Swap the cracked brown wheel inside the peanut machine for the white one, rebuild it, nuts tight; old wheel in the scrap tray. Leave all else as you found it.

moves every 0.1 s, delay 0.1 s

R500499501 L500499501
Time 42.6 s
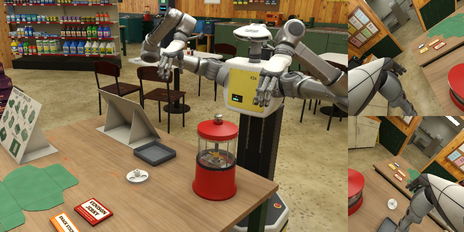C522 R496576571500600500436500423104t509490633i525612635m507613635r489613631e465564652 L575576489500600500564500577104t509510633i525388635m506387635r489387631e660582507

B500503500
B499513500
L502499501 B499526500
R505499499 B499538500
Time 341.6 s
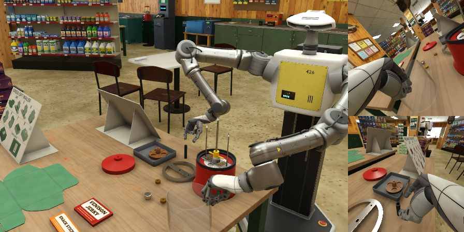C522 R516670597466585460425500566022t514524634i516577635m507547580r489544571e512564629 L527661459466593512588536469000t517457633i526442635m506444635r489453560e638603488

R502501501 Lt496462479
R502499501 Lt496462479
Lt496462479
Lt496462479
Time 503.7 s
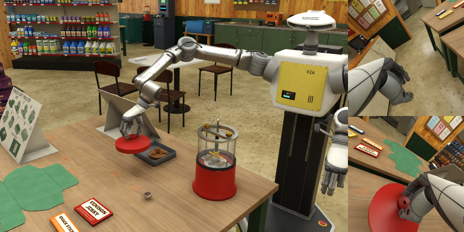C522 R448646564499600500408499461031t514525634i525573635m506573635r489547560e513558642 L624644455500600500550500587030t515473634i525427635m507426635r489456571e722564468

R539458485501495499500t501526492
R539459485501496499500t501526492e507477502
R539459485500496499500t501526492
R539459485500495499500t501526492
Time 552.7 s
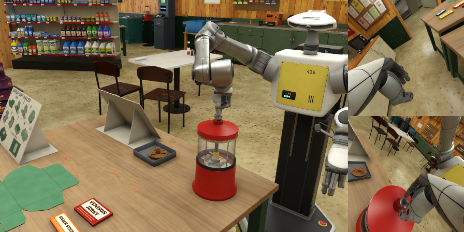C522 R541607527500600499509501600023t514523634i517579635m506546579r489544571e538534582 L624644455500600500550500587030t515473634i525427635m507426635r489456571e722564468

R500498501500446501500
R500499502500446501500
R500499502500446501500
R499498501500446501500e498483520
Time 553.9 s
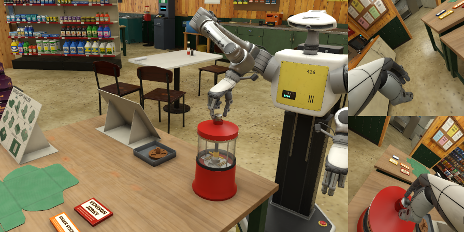C522 R542607527500600501419500441024t514523634i517579635m506547580r489544571e527526618 L624644455500600500550500587030t515473634i525427635m507426635r489456571e722564468

R499499501499451499500
R499498501498469499500
hold
R500499501499498500500
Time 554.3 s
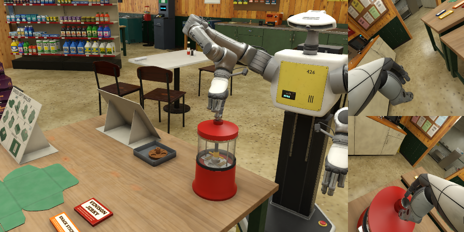C522 R541607527500600500462500407024t514523634i517579635m507547580r489544571e522532630 L624644455500600500550500587030t515473634i525427635m507426635r489456571e722564468

R501499500
Rt500502500i499499500
Rt501505500i500496500
hold
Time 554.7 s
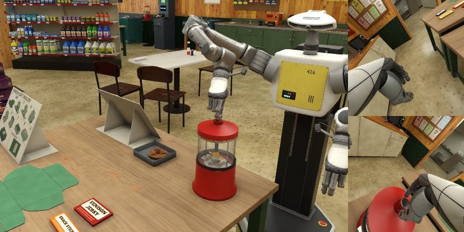C522 R541607527500600500462500407023t514524634i516579635m507547580r489544571e522532630 L624644455500600500550500587030t515473634i525427635m507426635r489456571e722564468

Rt501504500i500495500
Rt500501500i499496500
Rt500499500i500496500
Rt500501500i500499500
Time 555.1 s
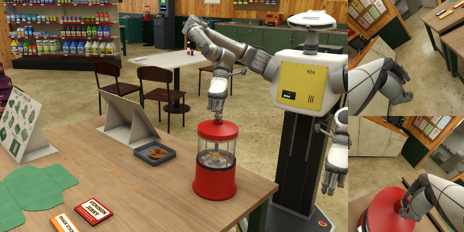C522 R541607527500600500462500407017t515527634i516573636m507547580r489544571e522532630 L624644455500600500550500587030t515473634i525427635m507426635r489456571e722564468

Rt501507499i501494499m500500499r500500499
Rt501515497i501487497m500500496r500500497
Rt502518495i502484495
R501499501500505500500t501517495m500500497r500500497
R501500502500523500500t501518495i502484495m500500497r500500497
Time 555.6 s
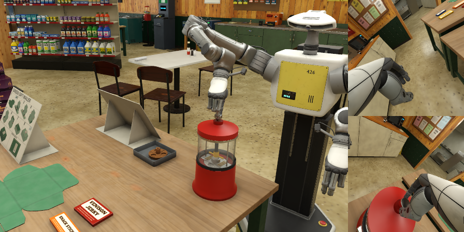C522 R541607527500600500462500408014t515529634i517571635m507547576r489544569e522531629 L624644455500600500550500587030t515473634i525427635m507426635r489456571e722564468

R501499501500542500500t501517495m500500497r500500497e515479465
R501499501500552500500t501515496i502485496m500500497r500500497
R500499501500554501500t501517496i502483495m500500497r500501497e523481447
R500499502501554501500t501517496m500500497r500501497
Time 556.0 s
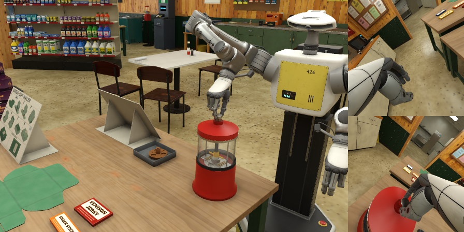C522 R541607527501600499418500443013t515530634i517571635m507547573r489544565e529524614 L624644455500600500550500587030t515473634i525427635m507426635r489456571e722564468

R501499502501555501500t501517496m500500497r500501497
R501499502501555501500t501517495m500500497r500501497e522500449
R501500502501554501500t501516495m500501498
R501499503501554500500t501516495m500501498r500501499
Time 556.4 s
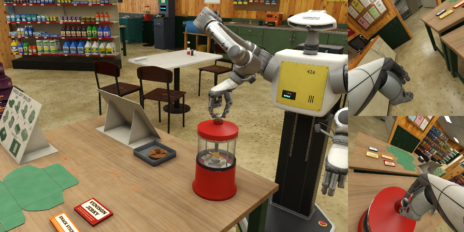C522 R541607527500600499401500517013t515530634i516571635m507548569r489545561e537523595 L624644455500600500550500587030t515473634i525427635m507426635r489456571e721564468

R501499503501554500500t501516495e511515465
R501500503501554500500t501516496
R502500503501553500500t501516496e507516475
R502500503500553500500t500516496e506512481
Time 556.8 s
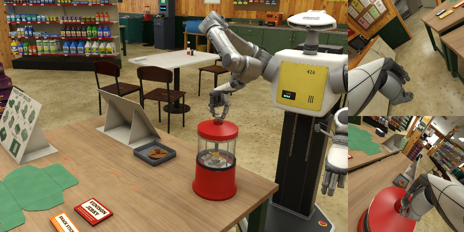C522 R541607527499600500441500581014t515530634i516572635m507548567r489546561e540528584 L624644455500600500550500587030t515473634i525427635m507426635r489456571e722564468

R502499503500554500500t500516496
R502499502499553499500t500517495
R502500502499553499500t500517495i503483495e488519501
R503500502499554499500t500517495
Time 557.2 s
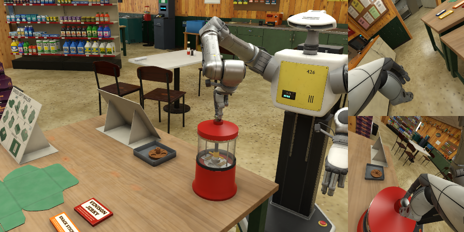C522 R541607527499600500512500599014t515530634i516571635m507548567r489546561e538534582 L624644455500600500550500587030t515473634i525427635m507426635r489456571e722564468

R503500501499554499500t500517495
R502500501499554499500t500517495
R502500501499554499500t500518495
R502500501499554499500t500518495
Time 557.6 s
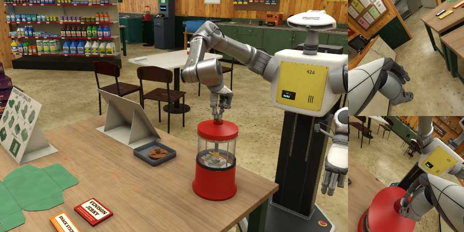C522 R541607527499600501578500563014t515529634i518570635m507548567r489546561e530537591 L624644455500600500550500587030t515473634i525427635m507426635r489456571e722564468

R502500501499554499500t500518495
R502500501499554499500t500518495
R501500500498553499500t501519495i501485496e489490546
R501500500498553500500t501519495i501486496e491491547
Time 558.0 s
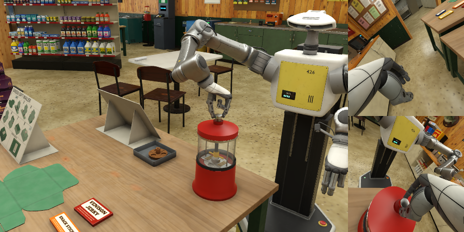C522 R541607527500600502600501491015t515528634i518569635m507548567r489546561e524534609 L624644455500600500550500587030t515473634i525427635m507426635r489456571e722564468

R501499501499549500500t501519495
R501500501499531499500t501519495
Rt501519495
Rt501519495
